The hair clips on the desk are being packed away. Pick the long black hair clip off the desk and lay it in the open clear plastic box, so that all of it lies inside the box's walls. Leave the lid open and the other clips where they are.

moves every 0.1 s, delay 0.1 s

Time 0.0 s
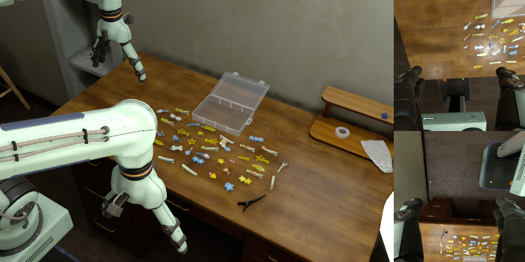C542 R472677372500600500416500554152t500408677i515590678m485590678e393597333 L438680523500600500584500446152t500592677i515409678m485409678e357606486

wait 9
R501500501
R505502505500501500500t500504500i500497500m500497500
R512504512500503500500t500507500i500493500m500493500
R520506520500505500500t500510500i500490500m500490500
R527509526500506500500t500510500i500490500m500490500
R533512532500507499500t500509500i500490500m500490500
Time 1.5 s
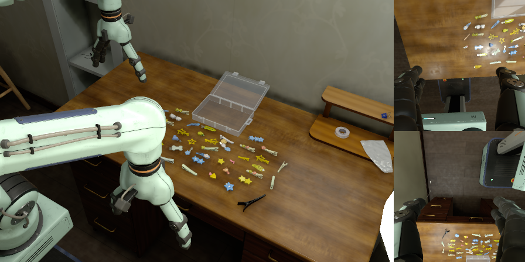C542 R478679378500600500418500558141t500417677i515581679m485581679e402593340 L438680523500600500584500446152t500592677i515409678m485409678e357606486

R536515535501508499500t500507500i500490500m500490500
R537516536501508499500t500506499i500490499m500490499
R537517535501508498500t500506499i500490499m500490499
R535518533501507498500t500506500i500489500m500489500
R532517531501507498500t500507500i500489500m500489500
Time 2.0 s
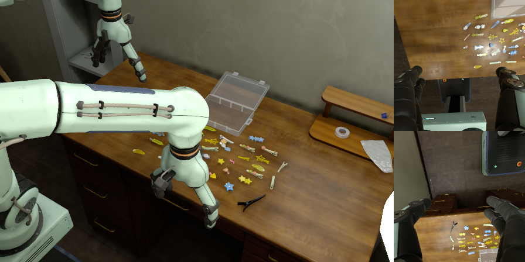C542 R497688396500600500427500569114t500429676i515565678m485565678e422587365 L438680523500600500584500446152t500592677i515409678m485409678e357606486

R530517529501506499500t500508500i500489500m500489500
R530519529501506499500t500509500i500489500m500489500
R531521529500507498500t500509500i500489499m500489499
R533525530500508498500t500509500i500488493m500488493e529513549
R534528532501508499500t500509500i500488488m500488488e532519547
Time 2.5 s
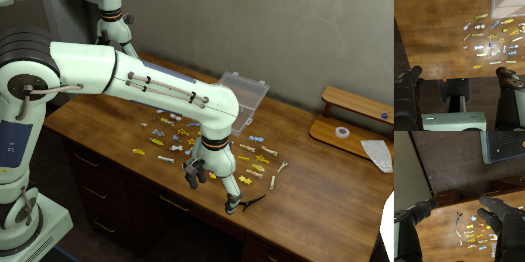C542 R513698411501600500436501577085t500441677i515549677m485549677e437589394 L438680523500600500584500446152t500592677i515409678m485409678e357606486

R534531532501508499500t500509500i500489485m500489485
R533533532501508499500t500509497i500490489m500490489
R531536530501508498500t500510492i500490494m500490494
R529538527501508498500t500511487i500496498m500496498
R525539524501508499500t500510485i500498499m500498499
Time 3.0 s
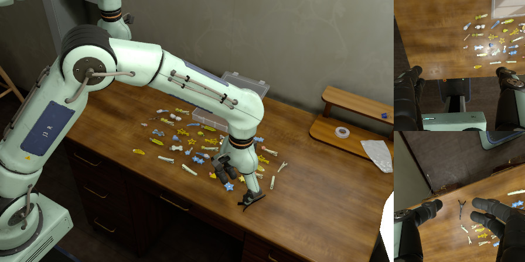C542 R530715427502600500448501585052t500456672i515531661m485531661e454604415 L438680523500600500584500446152t500592677i515409678m485409678e357606486

R521539520501508499500t500510489i500497499m500497499
R516537515501508498500t500509495
R511533511501507498500t500504501i500499500m500499500e514522516
R507528506501505499500t500499503i500496499m500496499e510517512
R504523503501504499500t500494501i500499500m500499500
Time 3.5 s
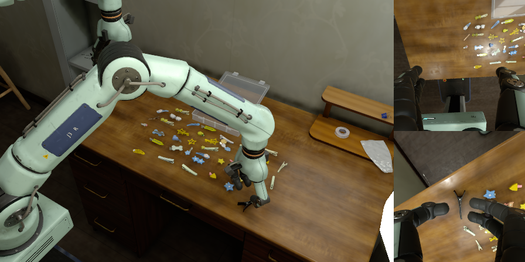C542 R539734436502600500460501592036t500469660i515528660m485528660e463618425 L438680523500600500584500446152t500592677i515409678m485409678e357606486

R502517501t500499498
R500511501t500504498
R500505500t500503498
Rt500502499
Rt500503499i500499500m500499500
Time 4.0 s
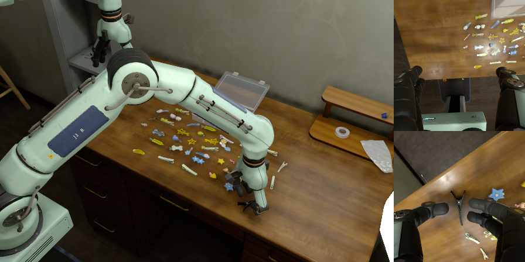C542 R540741436503600501462500593035t500469659i515527660m485527660e465620426 L438680523500600500584500446152t500592677i515409678m485409678e357606486

Rt500503500i500501500m500501500
hold
R500501501t500503500i500497500m500497500
R501503502t500504500i500495500m500495500
R502505502t500504500
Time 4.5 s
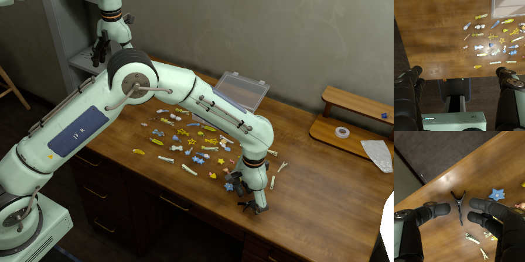C542 R540741437503600501462500593031t500473658i515526660m485526660e465621426 L438680523500600500584500446152t500592677i515409678m485409678e357606486

R503505502t500504500i500497500m500497500
R502505502t500500499i500499500m500499500
R501505502t500499500
R501505501
R500504500t500501500i500499500m500499500
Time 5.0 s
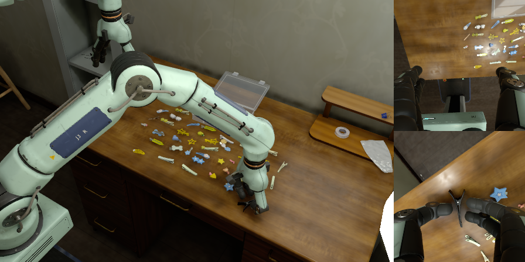C542 R541744438503600501462500593024t500475658i515522660m485522660e467623427 L438680523500600500584500446152t500592677i515409678m485409678e357606486

R500504500t500501500
R500503500
R500503500t500501500
R500503500
R499504500
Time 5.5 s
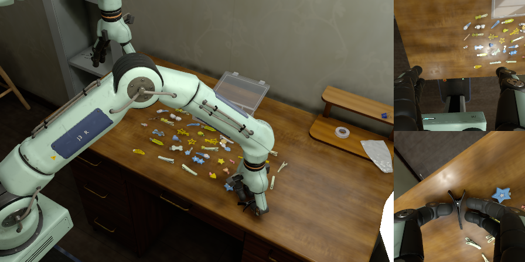C542 R541746438503600501462500593023t500476658i515521660m485521660e467624427 L438680523500600500584500446152t500592677i515409678m485409678e357606486

R500504499
R500500500i500501501
Rt500501501
Ri500501502
hold
hold
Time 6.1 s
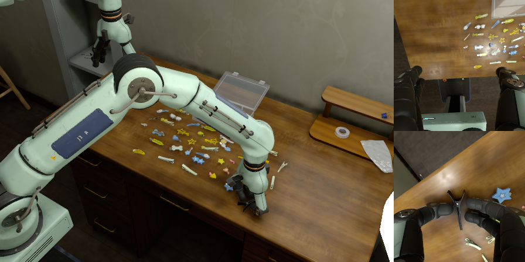C542 R541746438503600501462500593021t500477659i515521660m485521660e468624427 L438680523500600500584500446152t500592677i515409678m485409678e357606486

Ri500502501
R500501499t500501500i500500501
Rt500504500i500496501m500496501
Rt500505500i500495500
Ri500495500m500495500
Rt500504500i500495500m500494500
Ri500495501m500495500
Rt500503500m500495500
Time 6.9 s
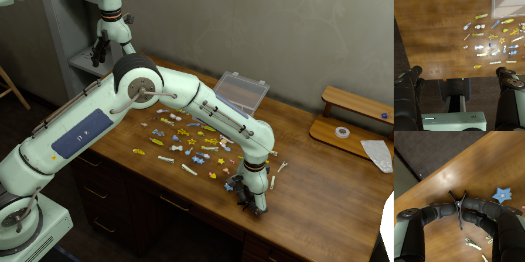C542 R541746438503600501462500593009t500483659i515515660m485515660e468624427 L438680523500600500584500446152t500592677i515409678m485409678e357606486

Rt500499499i500501500m500499499
Rt500501498i500499499m500499498
hold
Rt500502499m500498499
Ri500498500
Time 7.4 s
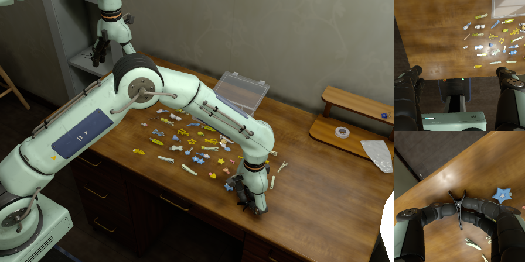C542 R541746438503600501462500593008t500483658i515514659m485513659e468624427 L438680523500600500584500446152t500592677i515409678m485409678e357606486

hold
Rm500499500
hold
hold
R499495501
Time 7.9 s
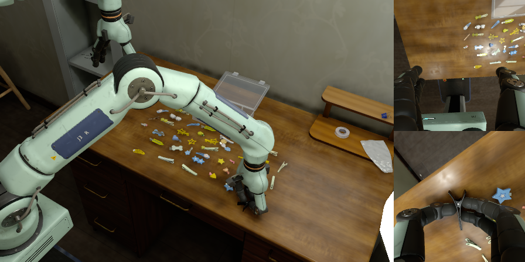C542 R541746438503600501462500593008t500483658i515514660m485513660e468624427 L438680523500600500584500446152t500592677i515409678m485409678e357606486

R499488503
R498481512501498499500
R496476522501496499500
R493476535500495499500
R491479546500494499500
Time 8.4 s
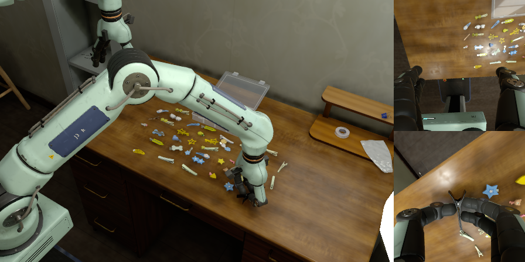C542 R540738444504600502459500591008t500483658i515514660m485513660e463619429 L438680523500600500584500446152t500592677i515409678m485409678e358606486

R490484552501493499500
R489488553501492499500
R490491554501492499500e490505523
R489492555501493499500e490507524
R489494555501493499500e492510523
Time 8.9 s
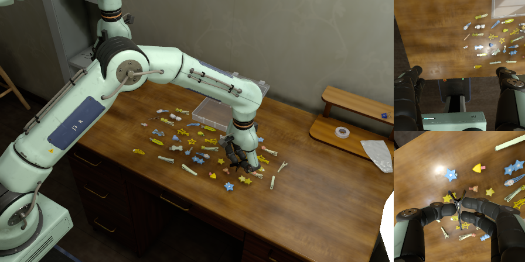C542 R535731471506600504448499585008t500483658i515514660m485513660e457620440 L438680523500600500584500446152t500592677i515409678m485409678e357606486

R489495554502492499500e493511522
R489497554502492499500
R490497554501493499500
R490498555501493499500t500502500i500498499m500498500
R490499555502493499500
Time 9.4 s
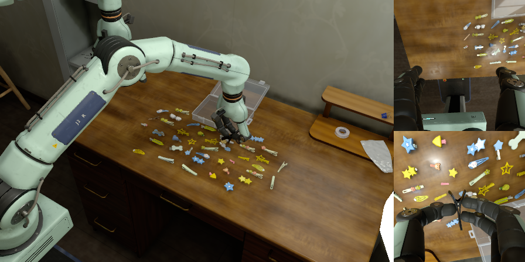C542 R529728500506600506437499577008t500483658i515514660m485513660e454629452 L438680523500600500584500446152t500592677i515409678m485409678e357606486

R490501554502492498500
R489503553502492498500
R490505549501493499500i500497498m500498499
R492506542501494499500
R495508533502495499500
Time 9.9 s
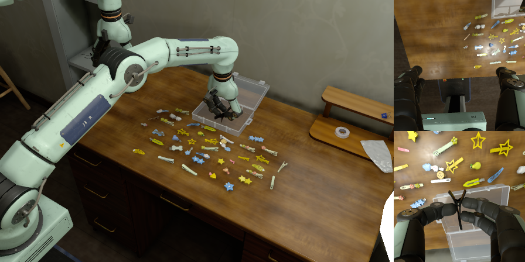C542 R524730527507599509427499568007t500483659i515513660m485513661e454646463 L438680523500600500584500446152t500592677i515409678m485409678e357606486

R496509525502497499500
R498510516501498500500
R499510509
hold
hold
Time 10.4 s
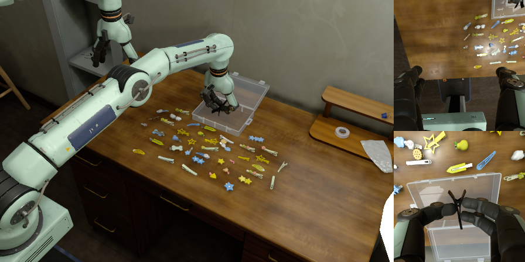C542 R523735537507599511424499565007t500483659i515513659m485513661e455657467 L438680523500600500584500446152t500592677i515409678m485409678e357606486

hold
hold
R502506501
R503512501500499499500
R503518501500498499500
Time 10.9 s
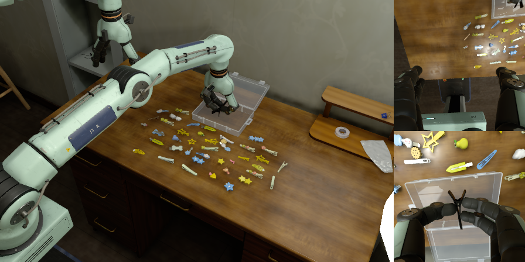C542 R523736537508599511424499565007t500483659i515513659m485513661e455659467 L438680523500600500584500446152t500592677i515409678m485409678e357606486

R501516501501498499500
R500514501
R500510501i500498499
R500507501t500501500i500499500m500499500
R500504500t500499500i500501500m500501500
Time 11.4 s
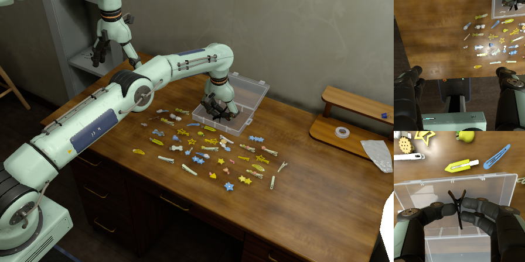C542 R524743537508599512422499563007t500483659i515513659m485513661e456662467 L438680523500600500584500446152t500592677i515409678m485409678e357606486

hold
R500500500t500499500i500501500m500501500
Rt500499500i500501500m500502500
Rt500496500i500503500m500504500
Rt500495500i500505500m500507500
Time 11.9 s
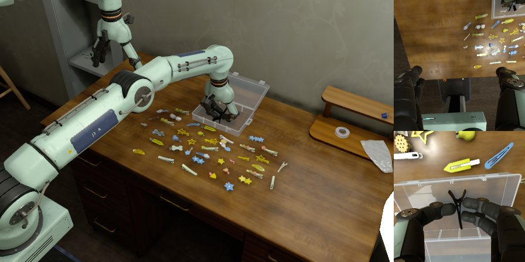C542 R524744537508599512422499563010t500482659i515515660m485515661e456662467 L438680523500600500584500446152t500592677i515409678m485409678e357606486

Rt500497499i500505500m500506499
hold
Rm500501500
R500494499500499500500
R499485498t500500501
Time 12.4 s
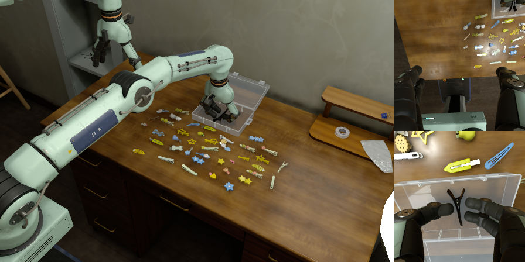C542 R524744537508599512422499563020t500478658i515520660m485521660e456661467 L438680523500600500584500446152t500592677i515409678m485409678e357606486

R497470496t500497501i500504500m500503500
R493456493t500493500i500507500m500506499
R489447488t500490500i500510500m500510499e486450494
R485447483t500490500i500510500m500510500
R484456482
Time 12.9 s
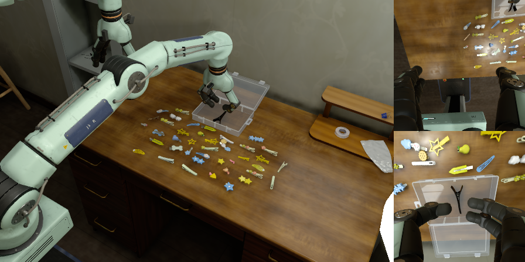C542 R520724534509599512422499562035t500470658i515528660m485528660e450639463 L438680523500600500584500446152t500592677i515409678m485409678e358606486

R486469484499500501500
R491483489
R496493495
hold
hold
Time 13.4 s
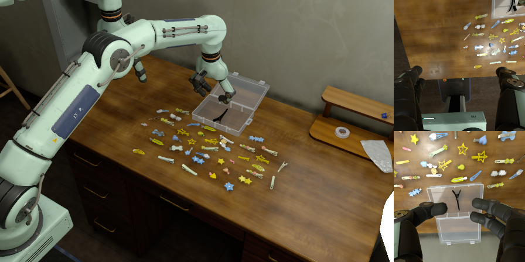C542 R515713528508599512422499562045t500465659i515533660m485533660e446628460 L438680523500600500584500446152t500592677i515409678m485409678e358606486

hold
hold
hold
hold
hold
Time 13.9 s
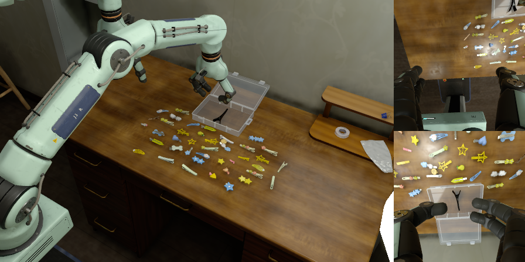C542 R515713528508599511422499562045t500465659i515533660m485533660e446629460 L438680523500600500584500446152t500592677i515409678m485409678e357606486

hold
hold
hold
hold
hold
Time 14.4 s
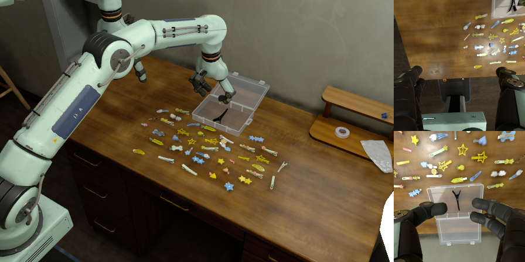C542 R515713528508599511422499562045t500465659i515533660m485533660e446629460 L438680523500600500584500446152t500592677i515409678m485409678e357606486

done
